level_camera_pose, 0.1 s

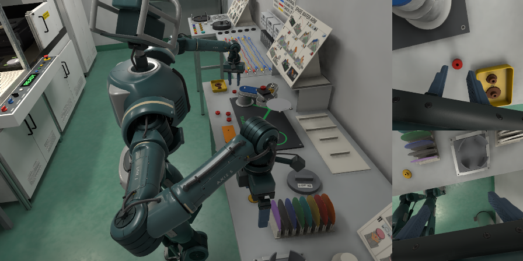R 97 574 459, 0 100 0, 10 0 -99, 110. L 149 780 1465, 0 100 -1, -94 1 35, 36. Base. Camera 837, -5 60 80, 100 9 0
R524643365500600500510500401110 L537695616500600499406501535036 B500500500

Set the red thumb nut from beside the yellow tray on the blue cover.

L537700616500600499406501535033
